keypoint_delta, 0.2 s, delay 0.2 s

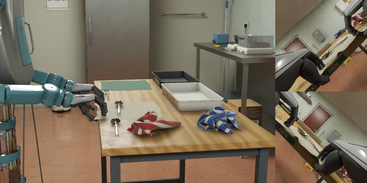R -163 434 1549, 53 84 14, 81 -55 22, 20, tips 16 31 123, 21 65 125, 4 68 125. L -188 434 1739, 55 83 0, -83 55 0, 30, tips 15 -20 125, 21 -65 125, 4 -66 126. Base. Camera 437, 0 21 98, 100 1 0

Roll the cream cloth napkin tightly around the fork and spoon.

R497502500509494501500499499t500502500i500498500m500497500 L497502499513491500494503500t500490499i500502500m500502499
